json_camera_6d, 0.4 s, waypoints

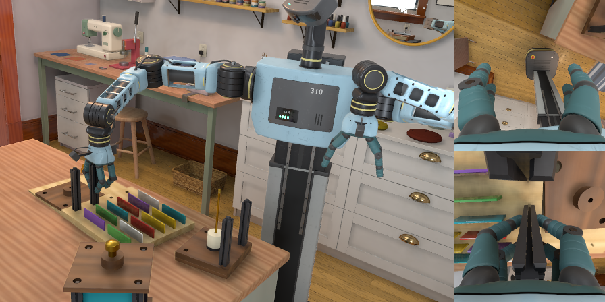R -375 103 1414, -9 93 36, -71 -31 63, 13, tips 18 -14 130, 19 15 130, -19 6 127, -19 -5 127. L 310 33 1183, -8 93 36, -96 -18 24, 112, tips 19 66 131, 19 -66 131, -19 -66 131, -19 66 131. Base. Camera 712, 8 -93 -36
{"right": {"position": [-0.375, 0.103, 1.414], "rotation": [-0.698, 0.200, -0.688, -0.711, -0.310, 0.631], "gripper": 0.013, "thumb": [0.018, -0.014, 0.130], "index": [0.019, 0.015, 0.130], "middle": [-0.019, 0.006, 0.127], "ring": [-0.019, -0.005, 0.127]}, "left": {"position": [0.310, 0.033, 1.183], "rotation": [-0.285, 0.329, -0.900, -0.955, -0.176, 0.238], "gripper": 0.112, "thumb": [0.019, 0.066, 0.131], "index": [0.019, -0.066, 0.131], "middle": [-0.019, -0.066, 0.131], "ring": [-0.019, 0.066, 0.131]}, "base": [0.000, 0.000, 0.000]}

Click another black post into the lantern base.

{"right": {"position": [-0.363, 0.073, 1.395], "rotation": [-0.685, 0.208, -0.698, -0.724, -0.305, 0.619], "gripper": 0.000, "thumb": [0.018, 0.000, 0.124], "index": [0.019, -0.008, 0.120], "middle": [-0.019, -0.007, 0.121], "ring": [-0.019, 0.007, 0.120]}, "left": {"position": [0.310, 0.033, 1.183], "rotation": [-0.285, 0.328, -0.901, -0.955, -0.176, 0.238], "gripper": 0.112, "thumb": [0.019, 0.066, 0.131], "index": [0.019, -0.066, 0.131], "middle": [-0.019, -0.066, 0.131], "ring": [-0.019, 0.066, 0.131]}, "base": [0.000, 0.000, 0.000]}
